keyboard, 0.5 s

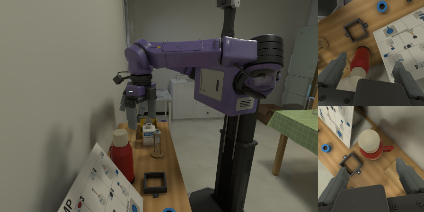R -122 248 704, -25 87 -43, -86 0 51, 94. L -56 222 530, 0 100 0, -55 0 -83, 92. Base. Camera 564, 0 31 95, 100 1 0

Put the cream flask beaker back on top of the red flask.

esc
